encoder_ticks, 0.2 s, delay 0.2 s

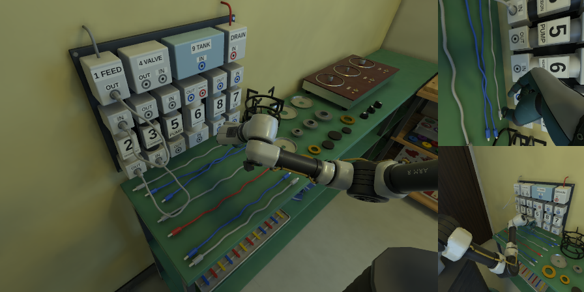R joints 9 33 100 -2 -71 -3, 475 -509 917, -4 -58 -81, 100 -5 -1, 12, tips 15 28 124, 15 65 125, 6 44 74, -10 41 66, -21 39 60. Torso joints 374. Base. Camera 388 119 1481, 15 -73 -67, -98 -21 1
2151,2420,3182,2030,1239,2014,12,15,28,124,15,65,125,6,44,74,-10,41,66,-21,39,60,374,0,0,2048

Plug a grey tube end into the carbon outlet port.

2070,2494,3144,1970,1138,2329,12,15,27,124,15,65,125,6,44,75,-10,41,66,-21,39,60,374,0,0,2048
